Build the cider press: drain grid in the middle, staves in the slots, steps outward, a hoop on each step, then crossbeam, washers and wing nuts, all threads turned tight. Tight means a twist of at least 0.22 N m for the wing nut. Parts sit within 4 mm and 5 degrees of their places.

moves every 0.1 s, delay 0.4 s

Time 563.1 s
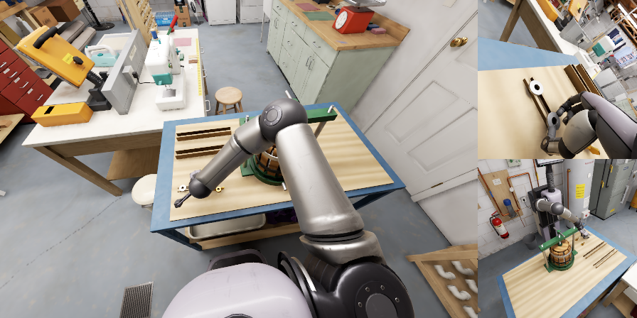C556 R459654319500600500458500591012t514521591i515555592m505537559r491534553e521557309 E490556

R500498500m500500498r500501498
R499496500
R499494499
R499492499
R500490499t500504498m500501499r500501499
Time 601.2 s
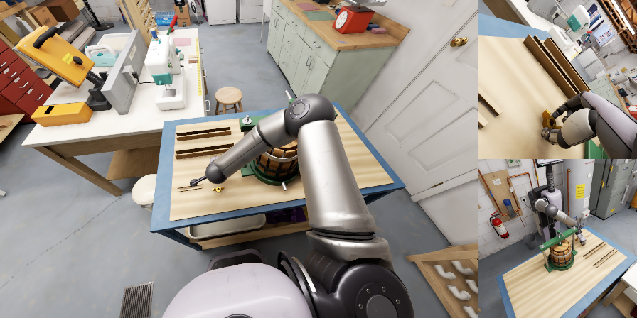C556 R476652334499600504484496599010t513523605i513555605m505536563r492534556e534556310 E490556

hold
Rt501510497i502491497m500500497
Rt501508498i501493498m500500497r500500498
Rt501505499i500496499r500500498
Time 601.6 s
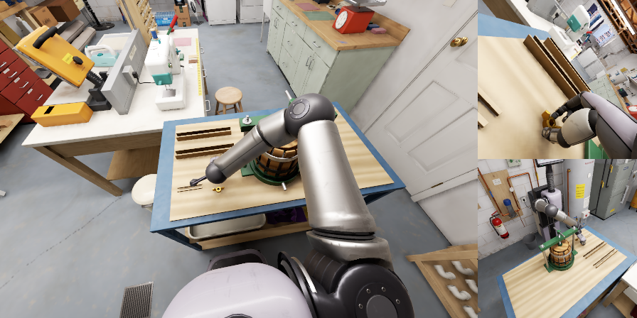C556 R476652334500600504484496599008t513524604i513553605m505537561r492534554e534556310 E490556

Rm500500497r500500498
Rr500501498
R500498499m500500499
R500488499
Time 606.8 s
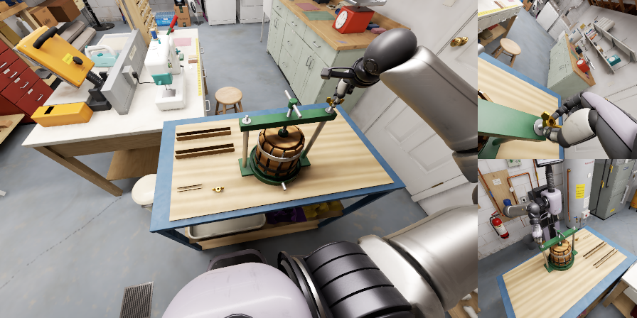C556 R571578353501600503534496594008t512524604i513553605m506537553r492536547e601557268 E490556

hold
R498501499
R498503499
R499506499
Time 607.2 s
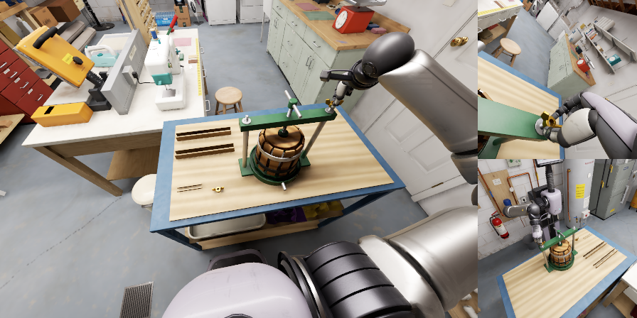C556 R571578353501600504534496594008t512525604i513553605m506537553r492536547e601557267 E490556

R499506500
Rt502509498i501492498m500501499r500500499
hold
R498500499
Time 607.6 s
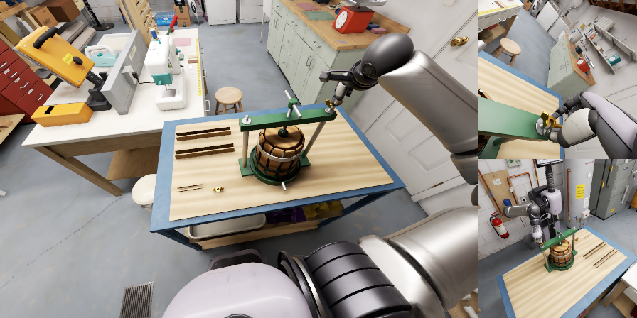C556 R571579353501600504534496594008t512525604i513553605m506537553r492536547e601558267 E490556

hold
hold
Rt502506498i501493498
Rt500502500i500498500
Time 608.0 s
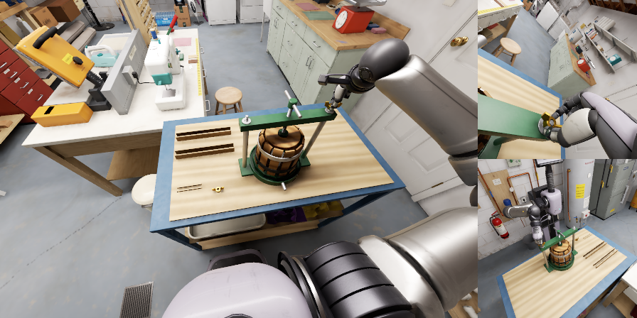C556 R571581353501600504534496594008t512526604i513554605m506538553r492536547e601558267 E490556

Rt500499500i500501500
Rt500498500i500502500
Rt500496500i500503500
Rt500495500i500504500
Rt500488500i500511500m500499504r500499504
Rt500486500i500513500m500500505r500497505
Rm500500505r500498506
Rm500500505r500499505
Rm500499504r500500504
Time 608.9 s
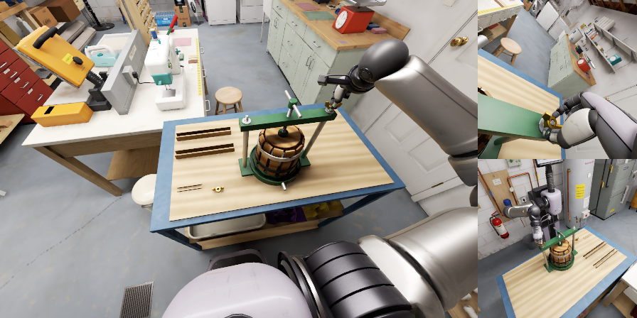C556 R571581353501600503534496594014t512521604i512559606m506538553r492536547e601558267 E490556

Rm500499504
hold
hold
R499499499
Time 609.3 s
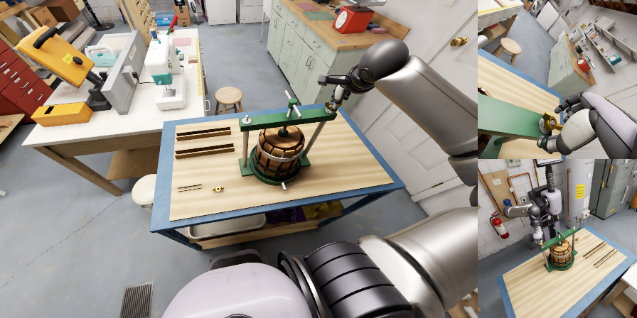C556 R571581353501600504534496594033t512509604i512570606m506537560r492534554e601558267 E490556

R500498497499500500500
R501497495
R501496493498500501500
R501495492
R501495492498500501500
R502495492
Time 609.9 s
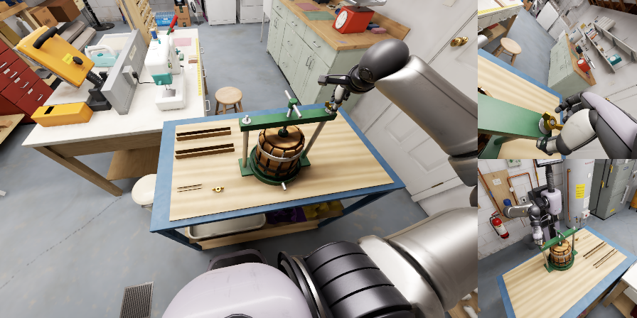C556 R572581353501600503534497594033t512508604i512571606m506537562r492534555e601558267 E490556

R505497489499497500500
R508498485499494500500
R507499481500492500500
R502499479500491500500
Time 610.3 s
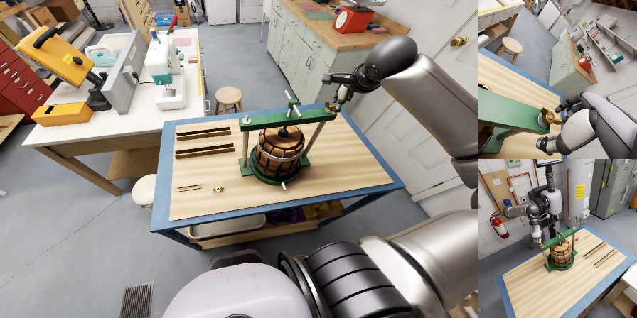C556 R572579350500600501534499594033t512508604i512571606m506537562r492534555e602559266 E490556

R494500480500491500500
R488500483499491500500i500497500
R482499489499491500500i500496500
R480499495500491500500i501495500
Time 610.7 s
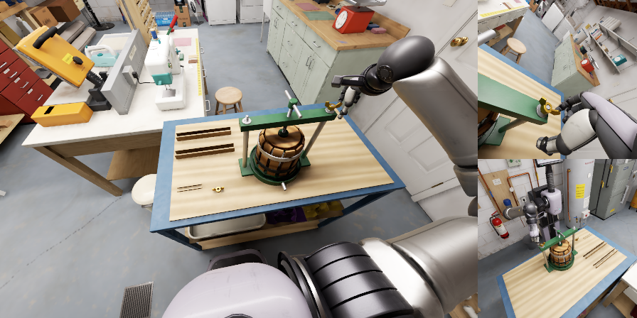C556 R575579344500600501527499596034t512508604i512573606m506537562r492534555e604566262 E490556

R480499503500491500500
R482500510500491500500
R487500517500490500500i501498500
R494500521500490500500i501500500
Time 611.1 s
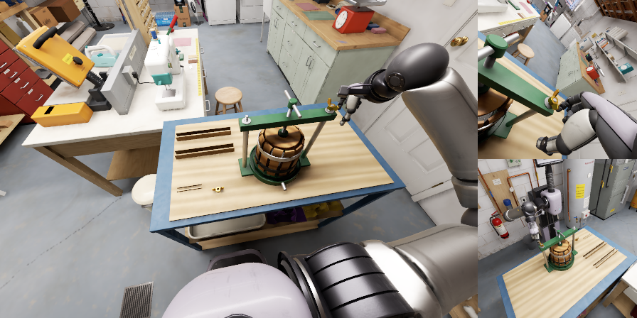C556 R571579340500600500517500598034t512508604i512573605m506537562r492534555e605568261 E490556

R502500522500491500500
R509500521500491500500i501503500e497496508
R516500516500491500500i500505500
R521501511500491500500
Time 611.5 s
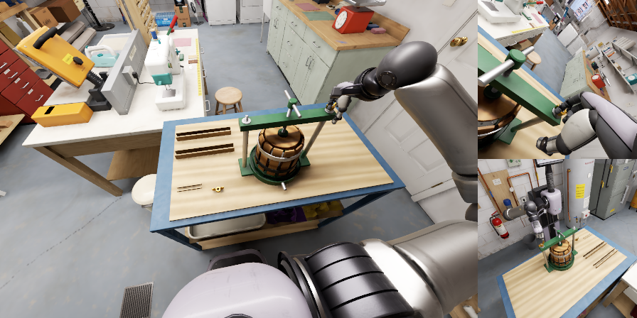C556 R566579345500600500505500600031t512508604i513566605m506537562r492534555e604564263 E490556

R523501504500491500500i499506500
R523500497501491500500i499505500
R520500489501491500500i499504500
R516499483500491500500
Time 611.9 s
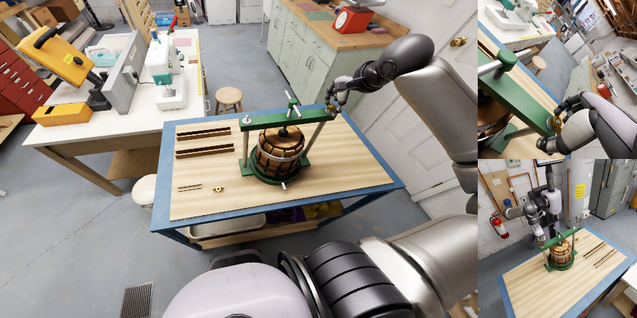C556 R570579350500600500495500600031t512508604i514567605m506537562r492534555e603564265 E490556

R509499479500491500500i499499500
R502499479500491499500i499497500
R495499480500491499500i499495500
R488499483499491500500i499494500
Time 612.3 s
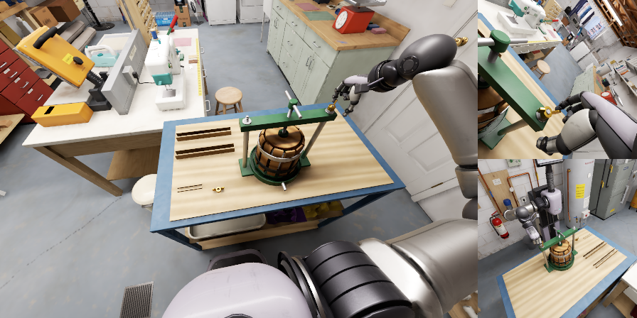C556 R577580349500600501484499599035t512508604i513575605m506537562r492534555e605568261 E490556

R483499488499491500500i500493500
R479499495500491500500i501494500
R479500503500491500500i502496500
R481500510500491500500i502498500
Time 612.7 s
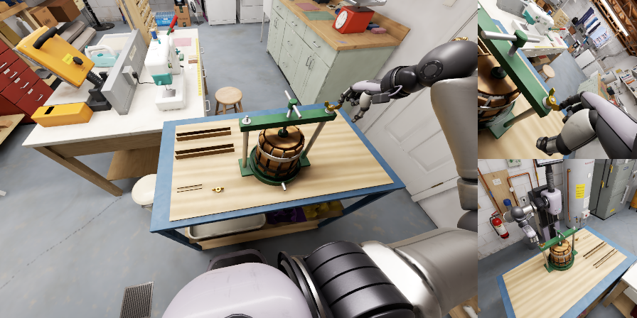C556 R578580341500600500472500596035t512508604i511574605m506537562r492534555e605573258 E490556

R486500517500491500500
R492500521500491500500
R500500523500490500500i501503501
R507500522500490500500i500504501
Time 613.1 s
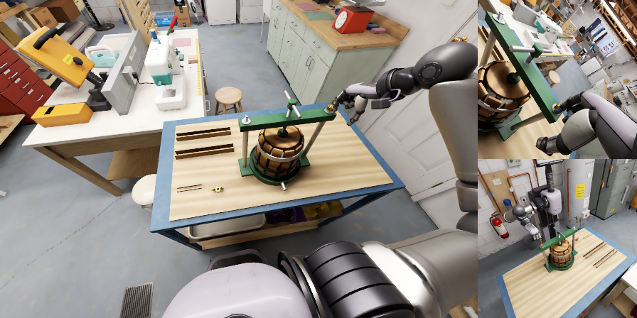C556 R572580341500600500463500593031t512508604i512568605m506537562r492534555e605571260 E490556

R515501519500491500500i500506500
R519501514500491500500
R523500507500491500500i499505500
R523500500500491500500i499504500
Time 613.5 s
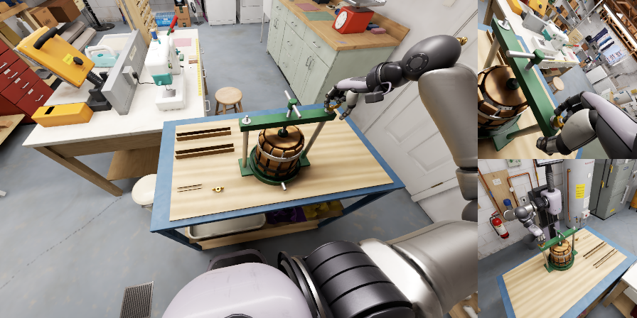C556 R570580348500600500453500588030t512508604i513566605m506537562r492534555e603565264 E490556

R521500492501492500500
R517500486501492500500i498499500
R510499481500491499500
R503499479500491499500i499495500
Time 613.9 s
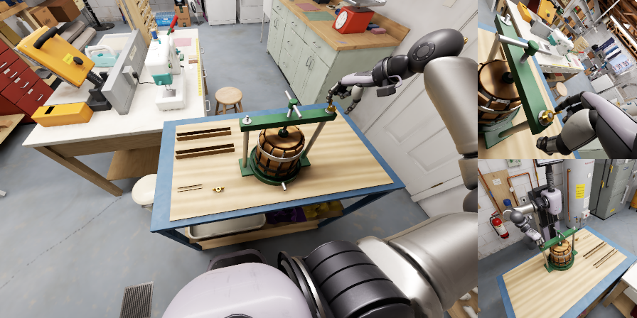C556 R578580352499600500442500581034t512508604i514574605m506537562r492534555e603562266 E490556

R495499480500491499500i500494500
R489499483500491500500i501493500
R483499488499490500500i501493500
R479499494499490500500
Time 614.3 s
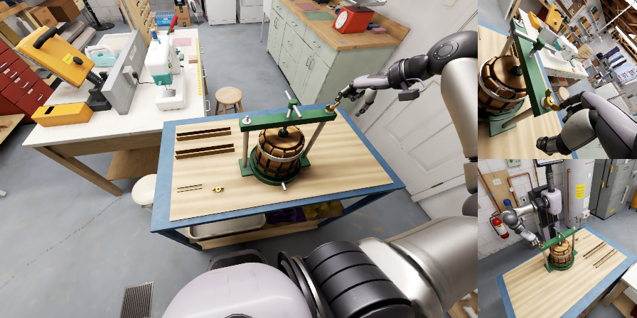C556 R582580347500600500434500575036t512508604i511576605m506537562r492534555e604566263 E490556

R478500503500490500500i501497500
R480500510500491500500i501500500
R485500517500491500500i501502501
R490500521500491500500i501504501
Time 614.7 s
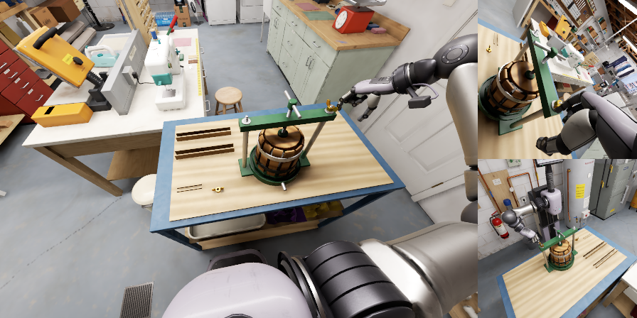C556 R579580342500600500427500568032t512508604i511569605m506537562r492534555e604567262 E490556

R497500524500491500500i501505501
R504500524500491500500i501506500
R511500521500491500500i500506500
R517500516501491500500i499505499
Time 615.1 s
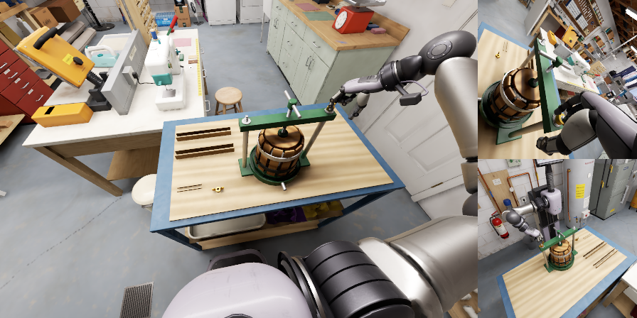C556 R573580347500600500419500558030t512508604i513566606m506537562r492534555e602561267 E490556

R521500508501491499500i499503499
R523500501501492499500
R521500493500492500500i498499500
R517499488500491500500i498497500
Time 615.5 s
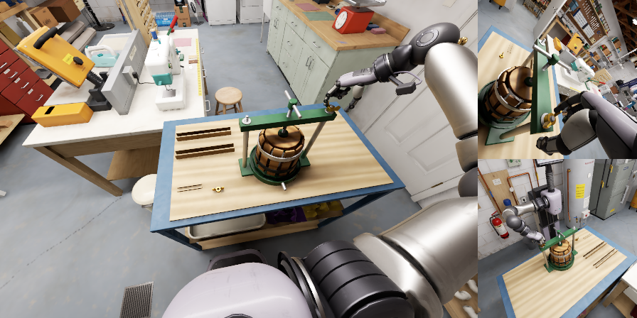C556 R575580354499600500413500550033t512508604i514571606m506537562r492534555e597556275 E490556

R510499483500491500500i499495500
R504499480500491499500i500493500
R496499480500491500500i501493501
R489499482499491500500i501494501
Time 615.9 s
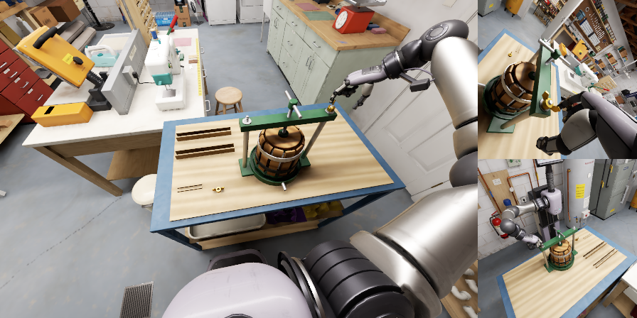C556 R583580354499600500409499541036t512508604i513576605m506537562r492534555e596555276 E490556

R483499487499490500500i501496501
R480500493500491500500i501498500
R484500497500493500500i501500500
R490500499i501502500
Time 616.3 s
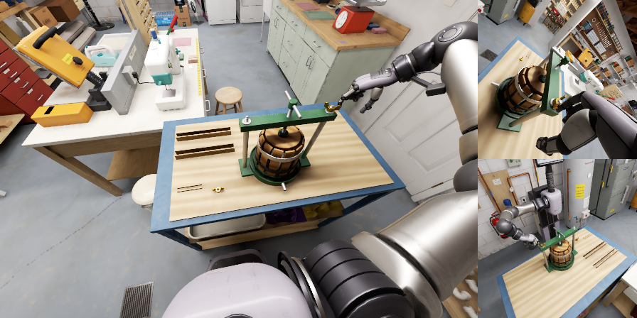C556 R584580348500600500405500530033t512508604i511571605m506537562r492534555e598557273 E490556

Ri501503500
Ri501504500
Ri501505500
Ri500505500
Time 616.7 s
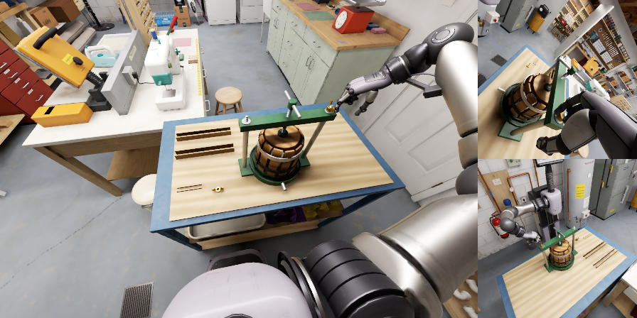C556 R579581346500600500402500521030t512508604i512566605m506537562r492534555e598557273 E490556

Ri500505500
R493499503500498499500i500505500
R487499508500495499500
R484499515500492500500i500504500
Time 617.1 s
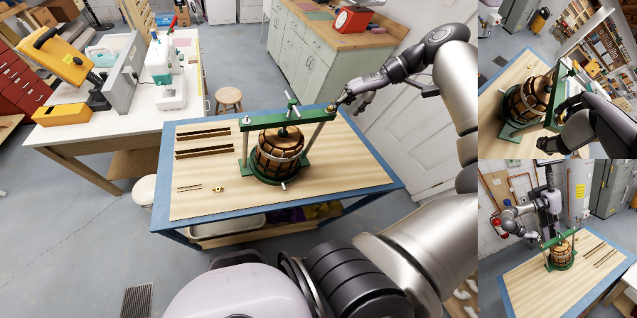C556 R578581346499600500402499520031t512508604i513568605m506537562r492534555e598557273 E490556

R487500520500491500500
R493500523500491500500i499504499
R501500524500491500500
R508500522501491500500
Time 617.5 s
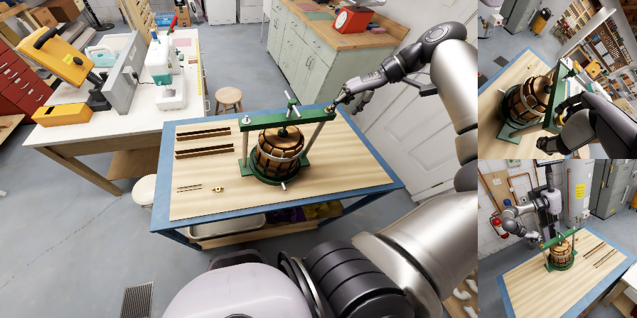C556 R575581348500600500401500516033t512508604i514570606m506537562r492534555e595555277 E490556

R514500519501491500500i498501500
R518500512500491499500i498499500
R520501503500492499500i498497500
R515501497500492499500i499495500e468508524
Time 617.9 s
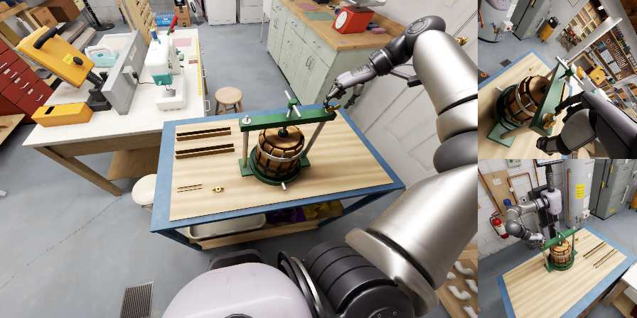C556 R575581355499600499400500506034t512508604i514574605m506537562r492534555e587552288 E490556

R511500493501494500500i500494501e482503513
R508497492501496499500i501494501e492498506
R507496492501497499500i501494501e500495498
R507497490500496500500i502494500e504493494
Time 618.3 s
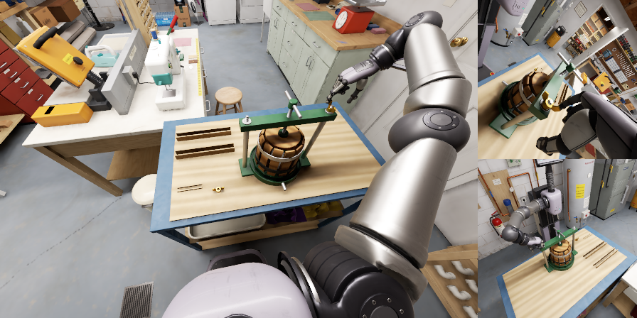C556 R581581359500600500400500495036t512508604i511576605m506537562r492534555e575554298 E490556

R504498487500494500500e510485489
R501499485500493500500i502496500e513479483
R499499487
R498499492500497500500
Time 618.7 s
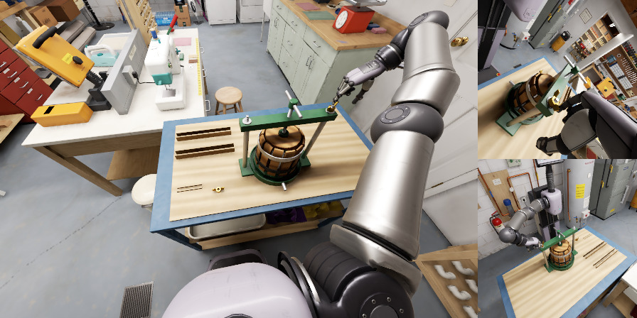C556 R584581357500600500401500490034t512508604i511572605m506537562r492534555e573552299 E490556

hold
R499500498i502501501
Ri502502501
R498498498i501503500
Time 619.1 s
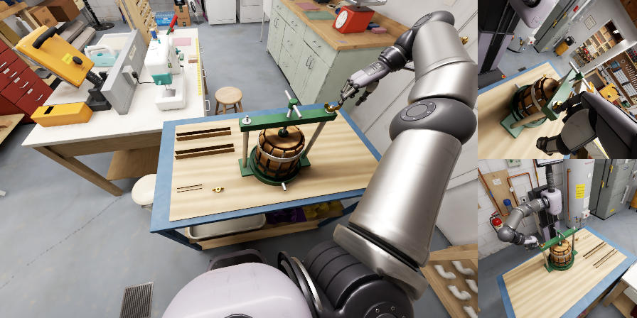C556 R584581353500600500401500483031t512508604i512567605m506537562r492534555e576547294 E490556

R495491498500501499500i501503500
R488485498500502499500i501504500
R476485498500503500500i501505500
R466492498500504500500i500506500
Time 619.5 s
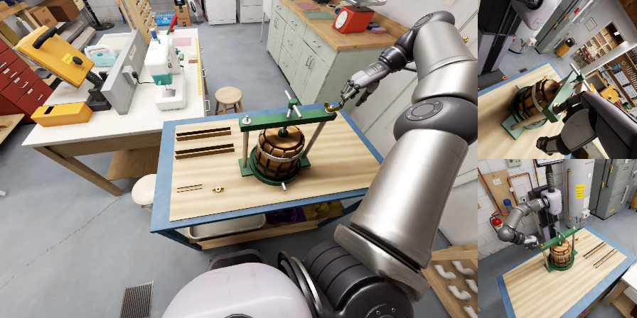C556 R584581353499600500402499482031t512508604i513567606m506537562r492534555e576547294 E490556

R466504497500504500500
R474512498500504500500i499500500
R486512499
hold
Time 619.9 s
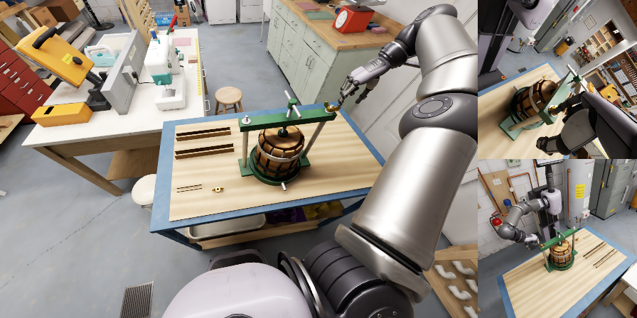C556 R580577353500600500401500485032t512508604i514570606m506537562r492534555e576541291 E490556

hold
hold
Rt501501500i500501500
Rt501509500i500493500
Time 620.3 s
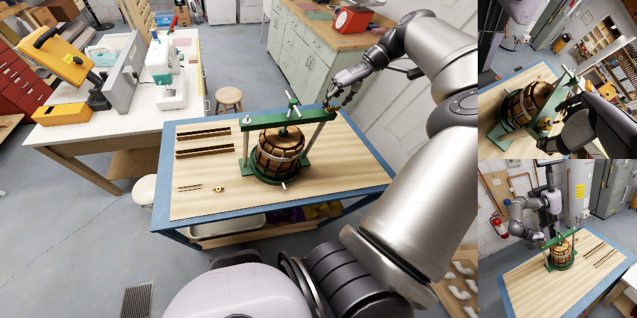C556 R572580353500600500401500489033t512508604i513571606m506537562r492534555e578538287 E490556

Rt501512500i500490500
Rt500510500
Rt500503500
Ri500497500
Rt500503499i500493499
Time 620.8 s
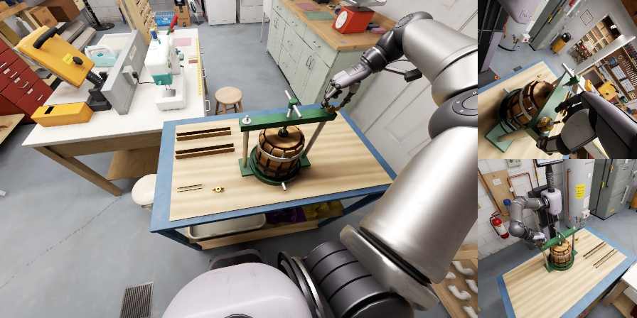C556 R572580353500600500401500489028t513512605i513569606m506537562r492534555e578538287 E490556

Rt500502500i500497500
Rt500504499i500495499
R499500499t499500500i500501500
hold
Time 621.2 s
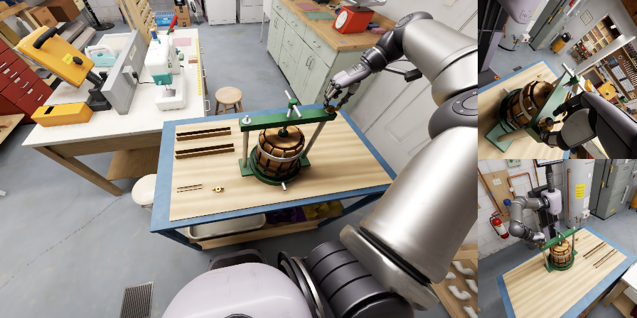C556 R572580353500600500401500489018t513518605i513561606m506537562r492534555e578538287 E490556

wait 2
R499500499
hold
R499500499500509500500
R499499499500524500500
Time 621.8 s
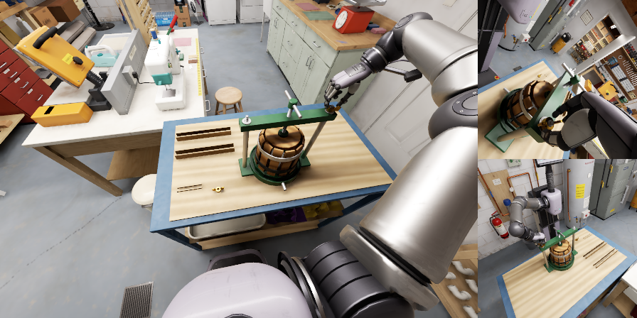C556 R572581353500600500401500489015t512520604i513558605m506537562r492534555e578538287 E490556

R499499499501537500500
R499498498501543500500
R499499498501544500500
R499498499500543500500
R499499500500542500500t501500501
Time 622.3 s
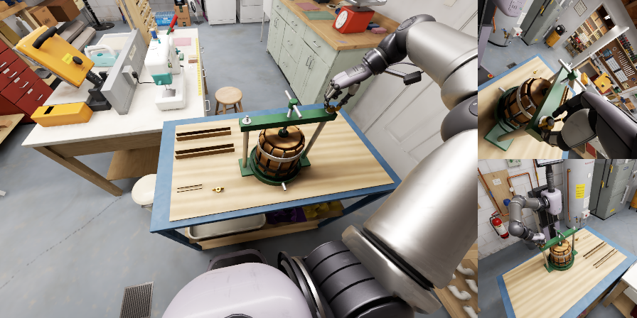C556 R572581353500600500402500517015t512520604i513558605m506537562r492534555e581535281 E490556

R498499500500540500500t503501501i499500500e475465478
R499499500501538500500e459460487
R500499500500536500500t504502500e450461493
R500499500501534500500t505502500
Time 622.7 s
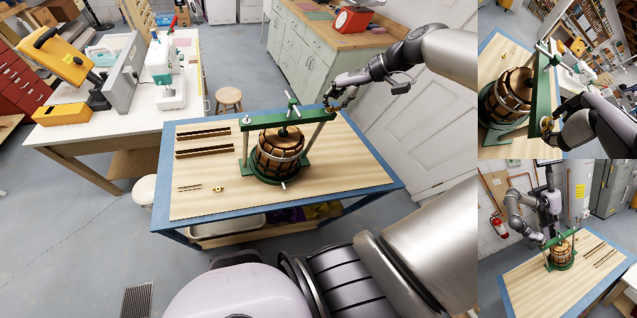C556 R572581353500600499419500559016t510519604i513559605m506537562r492534555e583527269 E490556

R501499500500532500500t506502500i498499500
R501499500501529500500t507502500
R501499500500526499500i498499499
R501499500500523499500t509502499
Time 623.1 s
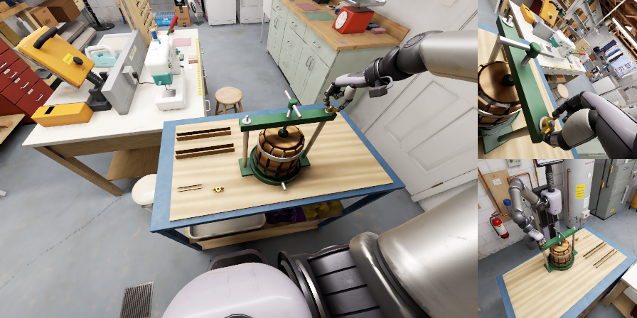C556 R572581353500600500452500588016t509519605i513559606m506537562r492534555e569515266 E490556

R502499500500520499500
R502499500500515500500t512503499i496498499
Rt510502500i497501499
Rt507506500i498497499
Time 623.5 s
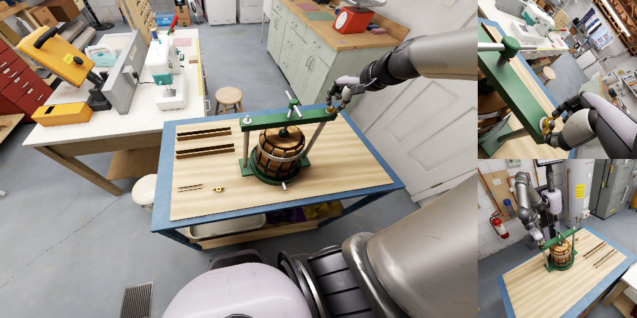C556 R572581353500600500481500598016t507519604i515559605m506537562r492534555e559510265 E490556

R502498500500502499500t507510499i499493498m500500497r500500498
hold
Rt506509499r500500498
R501498500500495499500m500500497r500500498
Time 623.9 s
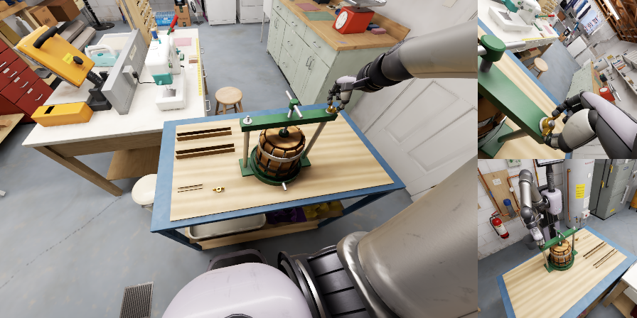C556 R572581353499600500493500600016t507519604i515559605m506537562r492534555e555509265 E490556

R502498500500485499500
R502498500500474499500m500500497r500500498e530510499
R501498499500468500500
R500495499501470500500i499493499m500500498r500500498
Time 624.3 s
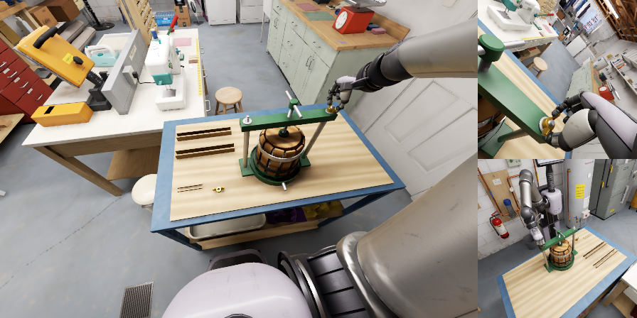C556 R572581353499600500493500600013t507522604i515558605m506537559r492534553e555509265 E490556

R500491499501478500500t503502499m500500498r500500498
R499486499500487499500t502499500i500497500
R499483499500493499500t501497501i500499500r500501499e498499501
R498485499t500492502i499505501m500499507r500499505
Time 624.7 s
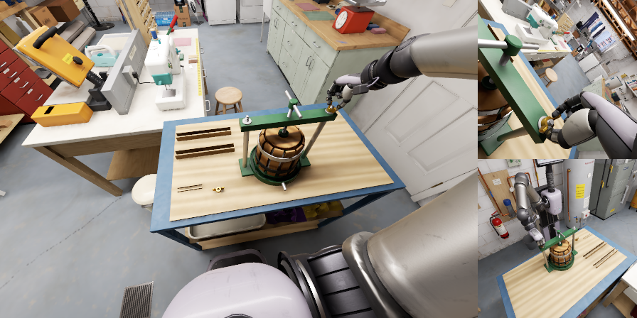C556 R572581353499600500462500592006t511527603i514556604m506537556r492534551e565513265 E490556

Rr500500506
hold
R499499500500500500500m499501503
Rr500500501
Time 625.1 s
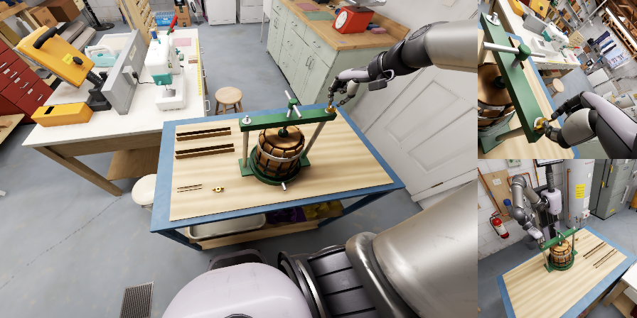C556 R572576353500600500451500587007t513525604i514554605m506537555r492534550e566513265 E490556

hold
R499493499
R499484499
R499481499e492496499
hold
